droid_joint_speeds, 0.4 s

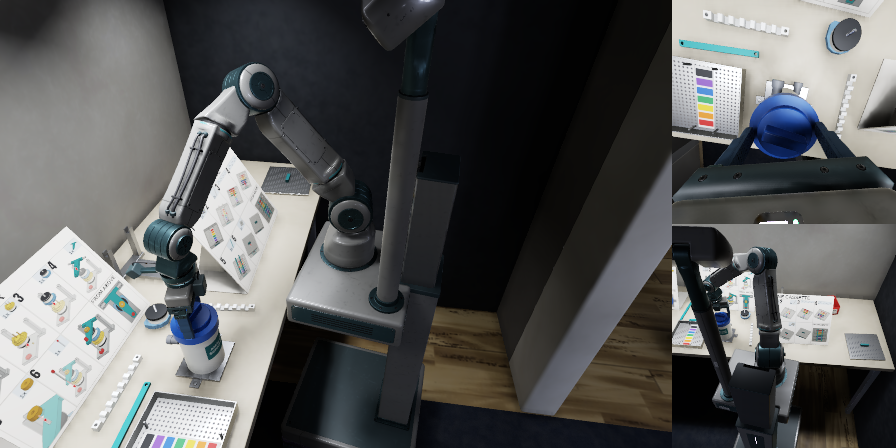R joints -14 32 50 113 -33 49 -122, 333 363 169, 1 0 -100, 40 -92 0, 87. Torso joints 591. Base. Camera -132 837 879, 21 -77 -61, -96 -28 1

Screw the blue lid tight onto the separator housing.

[0.26, 0.24, 0.42, -0.01, -0.35, 0.20, -1.56, 0.21, 0.000, 0.000, 0.000, 0.000]
